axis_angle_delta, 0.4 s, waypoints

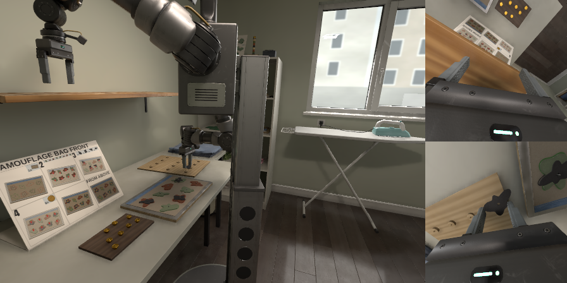R 181 -414 65, 0 -1 -100, 45 89 -1, 48. L 550 100 540, 0 0 -100, 0 100 0, 110. Base. Camera 14 881 524, 1 -97 -23, -100 -2 2

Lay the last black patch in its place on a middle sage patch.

right position: -1.0 10.7 0.0; rotation: 0.01 -0.01 -1.00 28.3; gripper: 3.8
left position: 0.0 0.0 0.0
